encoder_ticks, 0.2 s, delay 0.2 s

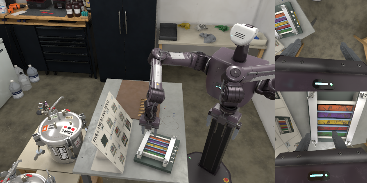R joints 109 35 -119 81 -74 18 109, 565 -237 163, 1 0 -100, -43 90 -1, 60. L joints 147 14 -131 83 -78 56 145, 509 122 405, 0 0 -100, 0 100 0, 110. Torso joints 933. Base. Camera 1259 277 1162, -59 -51 -62, -65 76 -1
3291,2444,693,2970,1204,2248,3291,60,3718,2202,555,2996,1165,2688,3699,110,933,0,0,2048

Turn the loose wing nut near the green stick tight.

3309,2446,679,2983,1204,2263,3298,60,3718,2203,555,2997,1165,2687,3700,110,934,0,0,2048
